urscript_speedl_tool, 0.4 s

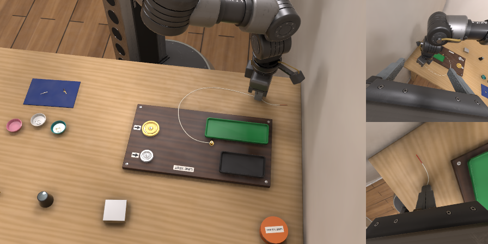R 197 875 629, 2 100 -1, -36 0 -93, 0. L 183 596 771, 11 62 -78, -98 -4 -17, 110. Camera 887, -1 85 53, 100 1 0

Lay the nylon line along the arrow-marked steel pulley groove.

speedl(in_tool([-0.004, 0.015, -0.071, 0.00, 0.20, 0.00]), a=5) # right
rq_move(250) # right
speedl(in_tool([0.000, 0.000, 0.000, 0.00, 0.00, 0.00]), a=5) # left
rq_move(0) # left
